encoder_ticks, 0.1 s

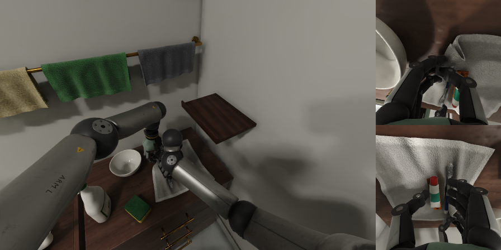R joints 29 -2 -46 88 51 -113 -119, 538 1 63, 8 4 -100, -41 91 1, 36, tips 0 -28 145, 23 26 147, 0 26 147, -23 27 146. L joints 85 -7 -130 33 -71 29 -114, 640 100 38, -10 10 -99, 35 -93 -13, 2, tips 0 10 144, 23 6 143, 0 -10 148, -23 2 144. Torso joints 773. Base. Head -8 42. Camera 139 -12 706, 73 -10 -67, -14 -99 0
2381,2026,1530,3046,2630,761,693,36,0,-28,145,23,26,147,0,26,147,-23,27,146,3019,1969,571,2427,1240,2377,752,2,0,10,144,23,6,143,0,-10,148,-23,2,144,773,0,0,2048,1957,2525

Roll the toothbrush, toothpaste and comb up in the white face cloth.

2368,2040,1497,3088,2649,748,724,37,0,-27,145,23,26,147,0,26,147,-23,26,147,3018,1968,570,2426,1241,2377,751,0,0,-2,138,23,8,143,0,1,143,-23,3,143,773,0,0,2048,1957,2525
